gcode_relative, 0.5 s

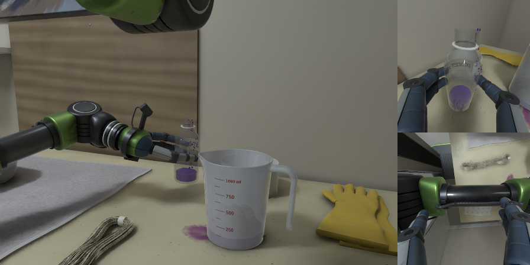R 241 -241 470, 0 0 -100, 100 0 0, 126, tips 0 -75 146, 12 74 147, -12 74 147. L 763 -146 108, 64 -72 -28, -76 -64 -11, 50, tips 0 30 148, 12 -36 149, -12 -38 149. Camera 137 -435 286, 91 37 -19, 38 -92 1

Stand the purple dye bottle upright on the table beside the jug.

T1 G91 G1 X-0.1 Y0.0 Z0.0
T2 G91 G1 X2.1 Y7.0 Z-3.1 A-1.4 B2.0 C0.0 S34.9
